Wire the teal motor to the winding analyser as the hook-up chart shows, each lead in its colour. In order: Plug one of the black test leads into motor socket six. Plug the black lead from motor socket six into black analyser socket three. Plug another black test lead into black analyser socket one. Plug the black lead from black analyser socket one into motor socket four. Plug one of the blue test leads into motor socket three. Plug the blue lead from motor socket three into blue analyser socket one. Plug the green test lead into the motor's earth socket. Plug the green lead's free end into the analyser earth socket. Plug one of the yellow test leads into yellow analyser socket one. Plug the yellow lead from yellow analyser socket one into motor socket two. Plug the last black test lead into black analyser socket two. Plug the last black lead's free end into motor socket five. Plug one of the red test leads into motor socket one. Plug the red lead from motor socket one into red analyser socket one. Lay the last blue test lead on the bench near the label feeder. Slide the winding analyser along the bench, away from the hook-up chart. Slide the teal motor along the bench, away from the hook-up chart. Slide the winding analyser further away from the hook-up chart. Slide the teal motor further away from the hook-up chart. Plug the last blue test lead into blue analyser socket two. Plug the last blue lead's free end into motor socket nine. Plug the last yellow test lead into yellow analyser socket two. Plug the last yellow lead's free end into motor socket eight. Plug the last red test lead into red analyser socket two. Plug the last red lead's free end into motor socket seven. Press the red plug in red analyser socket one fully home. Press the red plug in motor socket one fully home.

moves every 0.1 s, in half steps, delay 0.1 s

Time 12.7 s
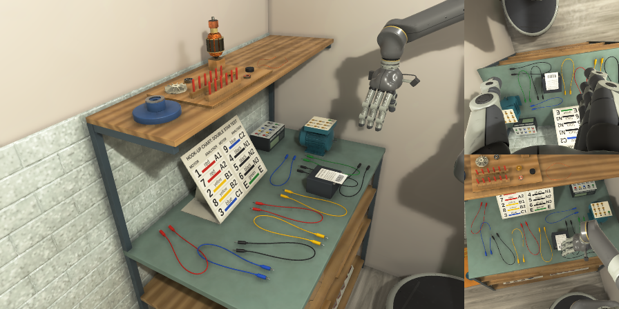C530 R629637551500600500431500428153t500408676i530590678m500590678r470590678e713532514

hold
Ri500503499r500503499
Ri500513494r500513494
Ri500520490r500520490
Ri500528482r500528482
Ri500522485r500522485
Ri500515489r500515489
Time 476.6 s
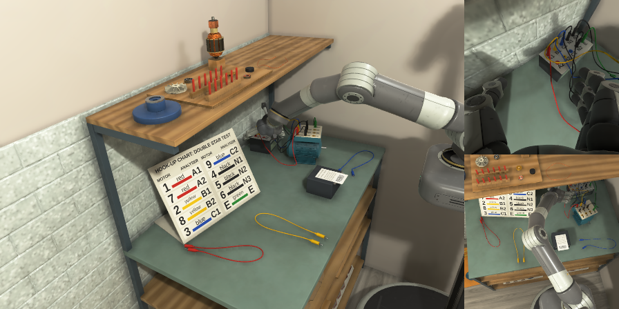C530 R524687624477567571595501530136t500419676i530579679m500579678r470578678e588590504

hold
hold
R503494489497498500500t500496500i500504500m500504500r500505500
R505488476496496498500t500491501i500507500m500510500r500512500
R510482466496494498500i500507500m500510500r500511500
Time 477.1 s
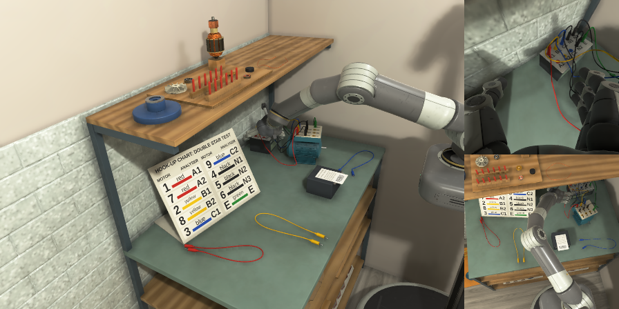C530 R525687622477568570595500531141t500417676i530581678m500581678r470581678e589587504

R513478458496492498500i500508500m500507500
R518474451494492497500t500496499
R522470447492490497500
R528466445490488495500t500497499
R535462446490488495500
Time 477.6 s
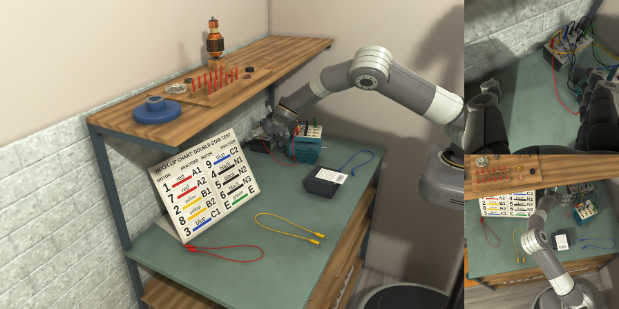C530 R529680609472572564592500539153t500409676i530591678m500591678r470590678e598571499

R546458450489484494500
R558456457488480492500
R572454472488476492500
R581452485488472492500e616418559
R577458498488472492500e611436561
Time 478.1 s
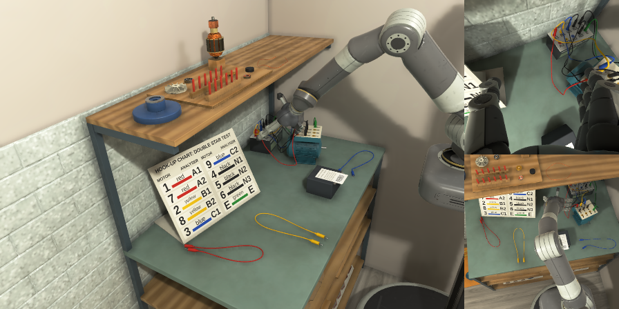C530 R545668597466579551583499556153t500407676i530591678m500591678r470590678e623548507

R568468506490476493500e597456558
R562472511490478493500e586468549
R560476518490478493500e573478541
R560482524492478494500e558486536
R557486529492478494500e547492530
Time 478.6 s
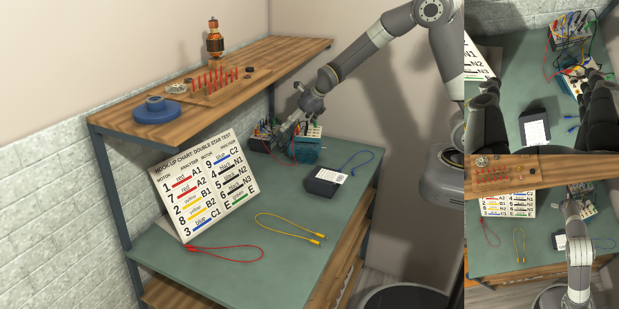C530 R563660599462585537568499573153t500407676i530591678m500591678r470590678e644540519

R555490536492478494500e537496531
R558496545493476493500
R559504555493476493500
R554512562493476493500
R546518561496476493500
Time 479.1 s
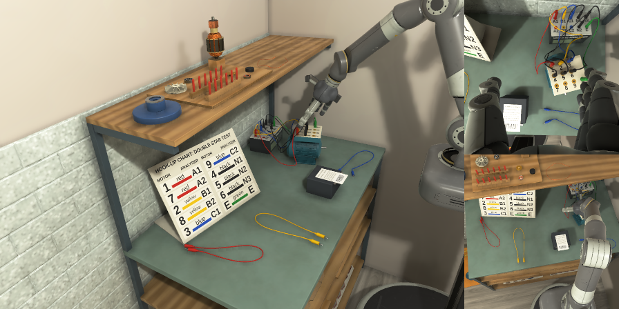C530 R579660611461589523550500587153t500407676i530591678m500591678r470590678e652541530

R539520560496478493500
R532520555496480493500
R528520548497484494500
R524518541499488496500
R517512533499490496500
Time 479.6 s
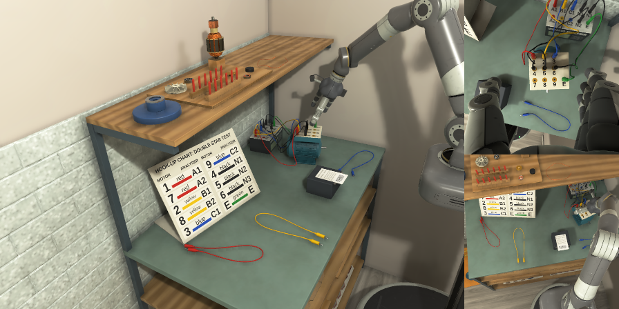C530 R588665626463592512532500595153t500407676i530591678m500591678r470590678e651548544

R510508523500492497500
hold
R501500501500500500500
hold
hold
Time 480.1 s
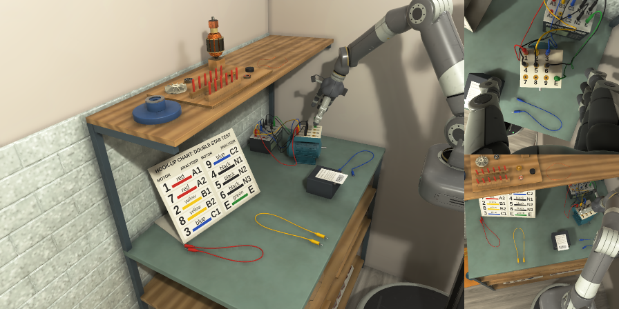C530 R590667630464593510528500596153t500407676i530591678m500591678r470590678e651550547

R493520501
R484540504
R479552506
R479554506
R480552505
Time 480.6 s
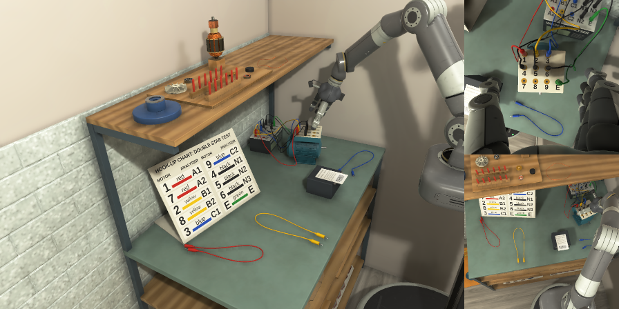C530 R587676631464593510528500596153t500407676i530591678m500591678r470590678e647555552

R481550506
R484546506
R486540505
R489530502
R490522501
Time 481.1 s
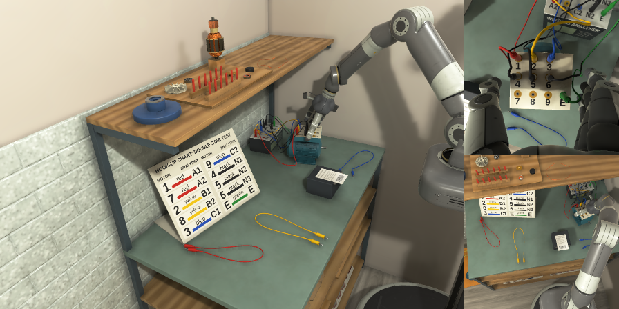C530 R582687632464593510528500596153t500407676i530591678m500591678r470590678e644561558

R493516501
R496512501
R497506500
hold
hold
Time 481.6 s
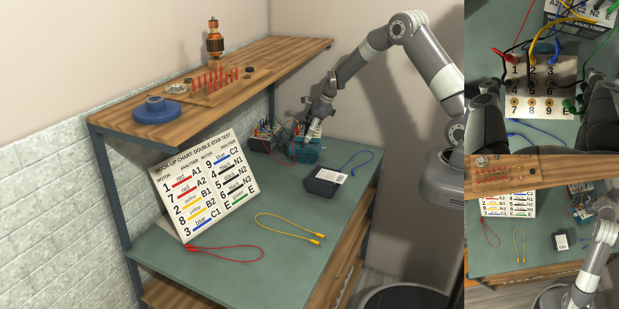C530 R580692633464593511528500596153t500407676i530591678m500591678r470590678e642564559

hold
Rt500506500i500495500m500495500r500495500
hold
Rt500505500m500495500r500495500
Rt500504500i500497499m500496500r500496500
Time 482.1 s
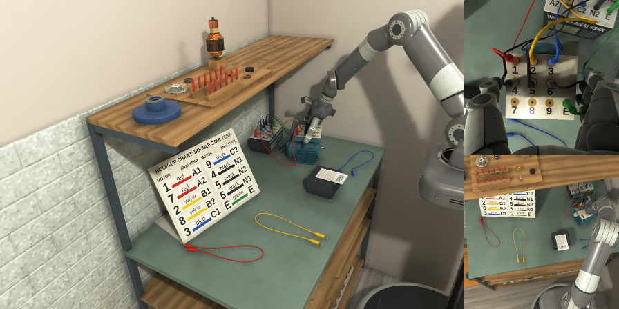C530 R580692632464593511528500596150t500413676i530586679m500586678r470585678e642564559

Rt500504500i500496500m500495500r500496500
Ri500496500r500496500
Rt500503500i500496500m500496500r500496500
Rt500503500i500496500m500496500r500496500
Rt500503500i500496500m500496500r500496500
Rt500503500i500496500m500496500r500496500
Rt500503500i500496500m500496500r500496500
Rt500503500i500497500m500496500r500496500
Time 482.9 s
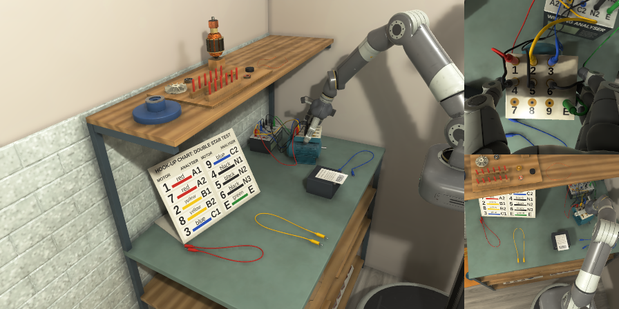C530 R580692632464593510528500596132t500420676i530576679m500576678r470575679e642564559

Rt500503500i500497500m500496500r500496500
Rt500503500i500496500m500496500r500502500
Rt500499500m500501500
Rt500500499i500501500m500499500r500500499
Rt500511502i500495501m500494501r500493501
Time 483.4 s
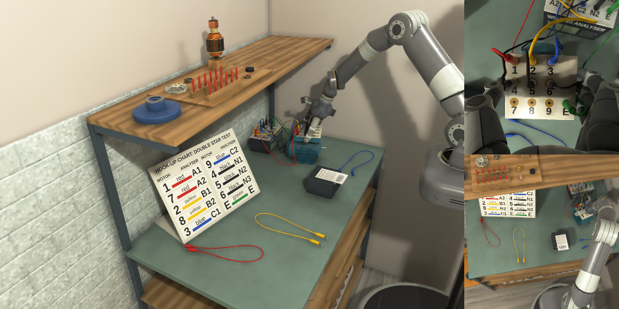C530 R580692633464593510528500596129t500422676i530573678m500574678r470575678e642564560

Rt500524502i500489501m500487501r500486501
Rt500533502i500483502m500482502r500482502
Rt500532501
Rt500532501i500483502m500482502r500482502
hold
Rt500532501m500481502
Ri500483501
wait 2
R504498504500502500500
R510498507500504500500
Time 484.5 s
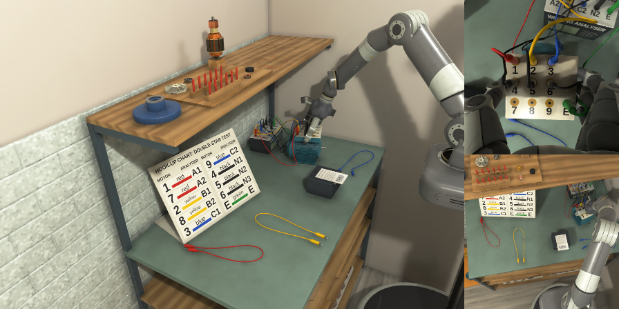C530 R580692632464593510528500596124t500425676i530572678m500572678r470573678e642564560

R516498515500508500500
R523498522500512500500
R531496528500514500500
R541496536500516500500t500536501i500485501m500483501r500483501
R546494542500518500500
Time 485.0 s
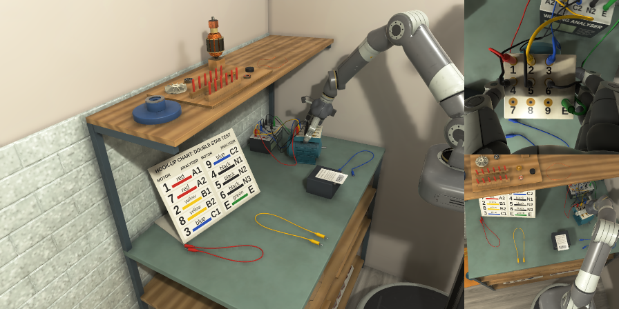C530 R582692635465593512533500594124t500422676i530569678m500569679r470570679e643564560

R548494543500518500500
R545494540500518500500
R544494539500518500500
R542494537500518500500
R542494537500518500500
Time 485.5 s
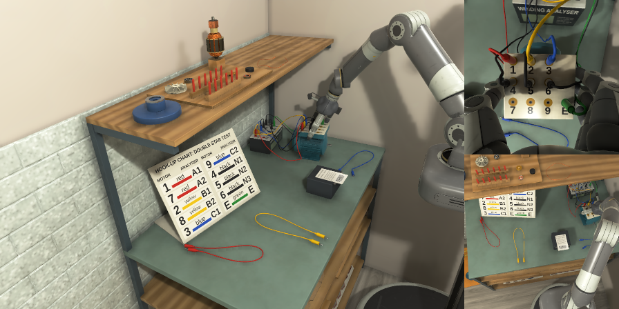C530 R591692643467593517546500589124t500422675i530568678m500569679r470569679e644565561

R541494536500516500500
R538494536500516500500
R537494534500514500500
R533494530500512500500
R529494525500510500500
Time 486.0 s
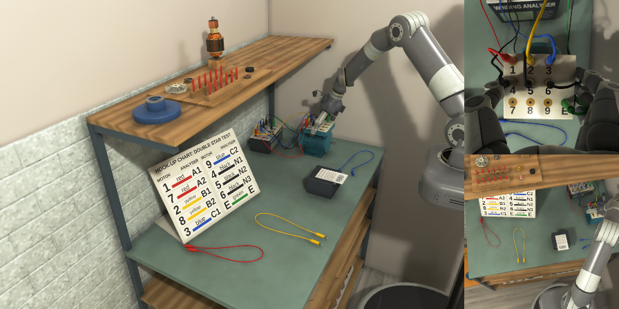C530 R598692650469593521557500582124t500422675i530568678m500569679r470569679e645566563

R526494522500508500500
R521494516500506500500
hold
hold
hold
